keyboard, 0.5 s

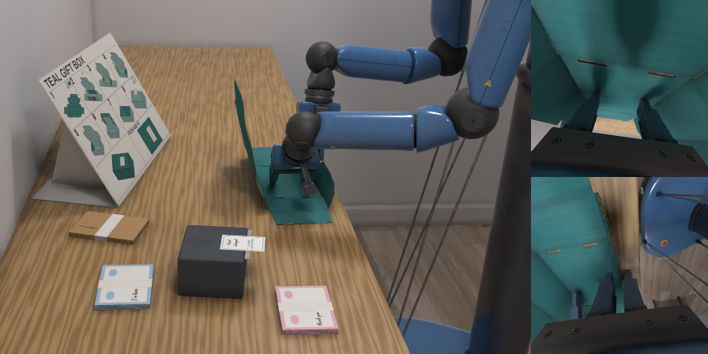R 139 643 1562, -3 96 -27, 99 7 13, 16. L 76 672 1487, -9 76 64, -99 0 -13, 60. Base. Camera 1492, 2 41 91, 100 -4 0

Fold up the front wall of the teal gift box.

R> r1 w2 l1 x16
